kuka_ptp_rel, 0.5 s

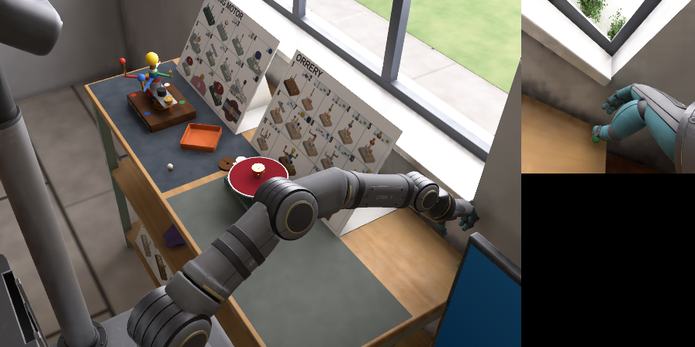R joints -14 61 -21 56 9 21 21, 733 17 104, 17 3 -98, 95 -28 16, 32, tips 12 17 104, 20 61 106, 5 61 106. Torso joints 524. Base. Camera -84 -514 1043, 39 64 -66, 86 -52 0

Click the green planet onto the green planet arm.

PTP_REL {A1 6.09, A2 4.24, A3 4.42, A4 -1.43, A5 0.51, A6 -4.14, A7 -4.80}
GRIP(32.3)
